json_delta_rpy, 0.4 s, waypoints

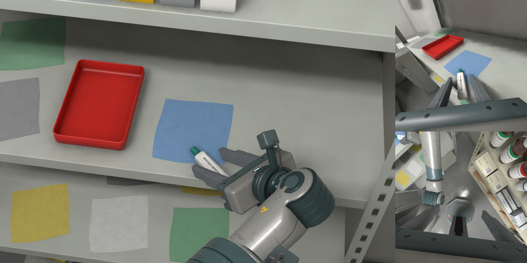R 441 43 271, 0 0 -100, 0 -100 0, 128. L 737 415 24, -3 82 -58, 100 3 -1, 52. Camera 305 -107 997, 37 49 -79, 80 -59 1

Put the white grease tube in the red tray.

{"right": {"position": {"x": -0.1, "y": -0.2, "z": 0.0}, "rotation": {"roll": 0.0, "pitch": -0.1, "yaw": 0.0}}, "left": {"position": {"x": -0.1, "y": 1.2, "z": -2.9}, "rotation": {"roll": -0.1, "pitch": 0.0, "yaw": -0.5}, "grip": 0.13}}
